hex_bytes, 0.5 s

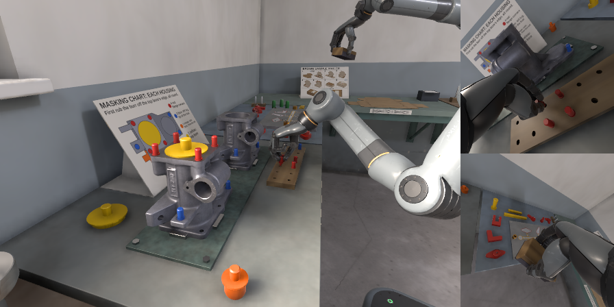R 468 -12 1145, 1 100 0, -54 0 84, 42, tips 16 15 124, 26 73 125, 6 73 124, -15 73 121. L 168 314 789, -8 100 3, 94 9 -33, 3, tips 17 -36 123, 24 -54 124, 6 -56 124, -13 -40 65. Base. Camera 367, -1 36 93, 100 2 0

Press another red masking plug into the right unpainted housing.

800800800800800800B86800800800800800800800800800800800800769711321800800800FFF7F782880C80C7EE8038007F48057FF7FF7C5800800800
